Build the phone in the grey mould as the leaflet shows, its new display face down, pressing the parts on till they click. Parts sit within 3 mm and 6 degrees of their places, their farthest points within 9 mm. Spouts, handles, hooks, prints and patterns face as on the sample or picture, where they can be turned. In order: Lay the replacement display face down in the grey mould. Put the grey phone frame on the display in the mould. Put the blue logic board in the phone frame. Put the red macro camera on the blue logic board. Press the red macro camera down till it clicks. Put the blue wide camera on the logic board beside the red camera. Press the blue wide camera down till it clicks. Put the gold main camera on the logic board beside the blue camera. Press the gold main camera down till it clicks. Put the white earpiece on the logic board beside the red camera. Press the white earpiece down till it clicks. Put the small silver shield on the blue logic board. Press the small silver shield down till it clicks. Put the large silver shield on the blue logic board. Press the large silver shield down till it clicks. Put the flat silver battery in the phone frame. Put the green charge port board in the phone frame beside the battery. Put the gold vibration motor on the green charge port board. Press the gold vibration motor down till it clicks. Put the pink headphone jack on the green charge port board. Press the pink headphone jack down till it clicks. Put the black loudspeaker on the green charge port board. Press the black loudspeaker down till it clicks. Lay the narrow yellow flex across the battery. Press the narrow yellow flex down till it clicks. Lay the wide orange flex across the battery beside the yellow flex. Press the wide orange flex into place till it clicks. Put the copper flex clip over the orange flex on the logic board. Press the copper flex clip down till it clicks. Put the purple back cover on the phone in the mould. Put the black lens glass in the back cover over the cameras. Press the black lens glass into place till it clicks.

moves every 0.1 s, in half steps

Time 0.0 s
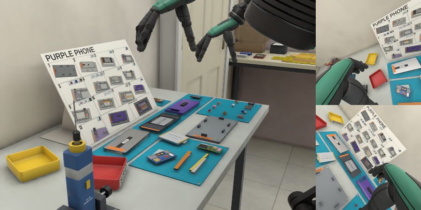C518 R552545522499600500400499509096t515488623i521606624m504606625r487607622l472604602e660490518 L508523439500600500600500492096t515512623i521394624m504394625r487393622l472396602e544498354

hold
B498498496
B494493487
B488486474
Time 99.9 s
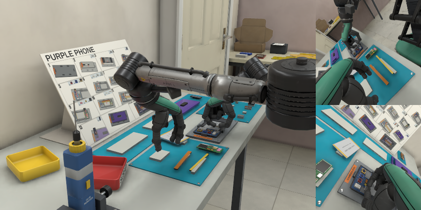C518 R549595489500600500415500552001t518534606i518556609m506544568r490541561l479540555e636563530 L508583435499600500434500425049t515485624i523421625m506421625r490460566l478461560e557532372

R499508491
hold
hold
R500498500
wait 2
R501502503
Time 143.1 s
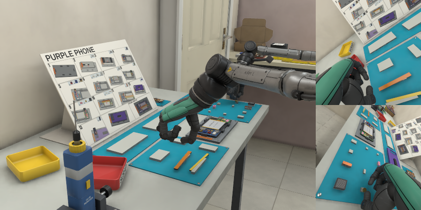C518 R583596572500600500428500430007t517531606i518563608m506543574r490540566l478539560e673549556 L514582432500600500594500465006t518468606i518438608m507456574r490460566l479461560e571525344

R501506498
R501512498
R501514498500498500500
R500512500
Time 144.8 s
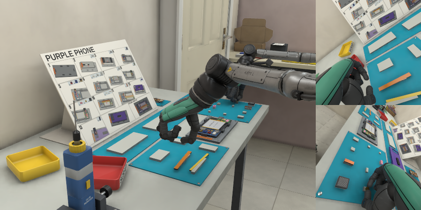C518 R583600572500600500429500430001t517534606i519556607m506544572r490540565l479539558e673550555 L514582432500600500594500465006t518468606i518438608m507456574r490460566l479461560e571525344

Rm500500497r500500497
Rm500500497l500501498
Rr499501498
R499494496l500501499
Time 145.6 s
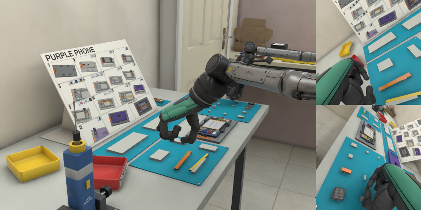C518 R580596565500600501429500430000t517535606i519556607m507544569r490541561l479540555e673549556 L514582432500600500594500465006t518468606i518438608m507456574r490460566l479461560e571525344

R457482401
R455488394
R455492394
R457494395
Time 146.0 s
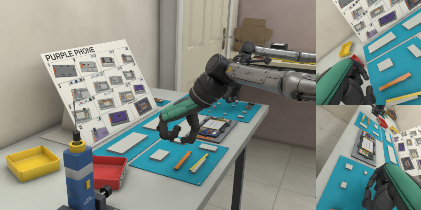C518 R573593547500600501429500430000t517535606i519556607m507544569r490541561l479540555e669551555 L514582432500600500594500465006t518468606i518438608m507456574r490460566l479461560e571525344

R458498399
R461502404e464508487
R464504413499502502500
R470506428
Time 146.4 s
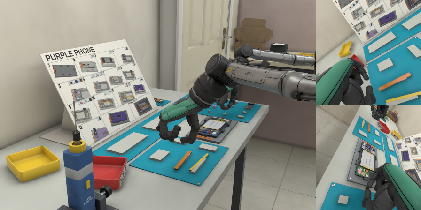C518 R563593525500600500429500430000t517535606i519556607m507544569r490541561l479540555e661553552 L514582432500600500594500465006t518468606i518438608m507456574r490460566l479461560e571525344

R476510442
R482510457
R490512472
R494510486
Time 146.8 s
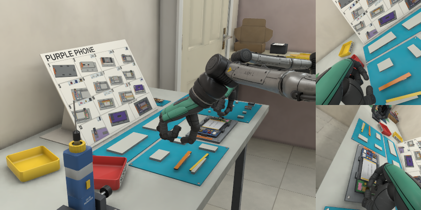C518 R559595516499600500428500430000t517535606i519556607m507544569r490541561l479540555e657556549 L514582432500600500594500465006t518468606i518438608m507456574r490460566l479461560e571525344

hold
hold
hold
hold
R500502500
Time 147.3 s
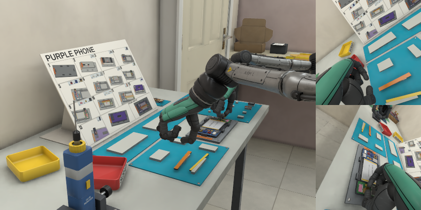C518 R559596515499600500428499430000t517535606i519556607m507544569r490541561l479540555e657556549 L514582432500600500594500465006t518468606i518438608m507456574r490460566l479461560e571525344

R499506502
R499508502
R499508502
hold
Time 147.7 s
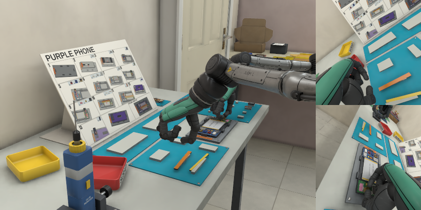C518 R559597515499600500428499430000t517535606i519556607m507544569r490541561l479540555e657556548 L514582432500600500594500465006t518468606i518438608m507456574r490460566l479461560e571525344

hold
hold
R502500501501498503500
R502502501
R502504501
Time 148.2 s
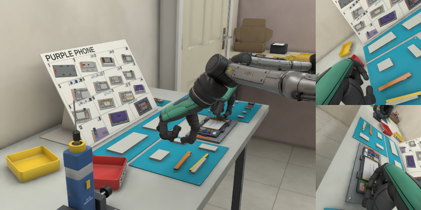C518 R559598516498600501429499430000t517535606i519556607m507544569r490541561l479540555e657557549 L514582432500600500594500465006t518468606i518438608m507456574r490460566l479461560e571525344

R500504500
hold
Rt500501500
Ri500499500
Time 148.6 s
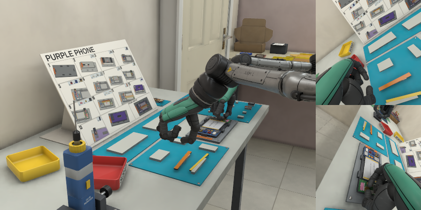C518 R559599516498600501429499430000t517535606i519556607m507544569r490541561l479540555e657557548 L514582432500600500594500465006t518468606i518438608m507456574r490460566l479461560e571525344

Rt500499500i500501500
Rt500498500i500502500
Rt500497500i500503500
Rt500499500i499504500m500500502r500500502l500500501
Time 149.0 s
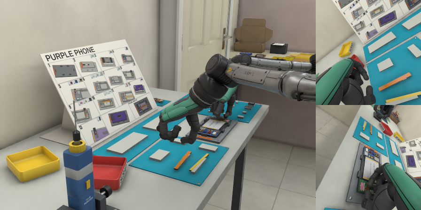C518 R559599516498600501429499430003t517533606i519558607m507544569r490541561l479540555e657557548 L514582432500600500594500465006t518468606i518438608m507456574r490460566l479461560e571525344

Rm500500504l500499502
Rm500500504l500499503
Rr500500502
Rm500500502r500500502
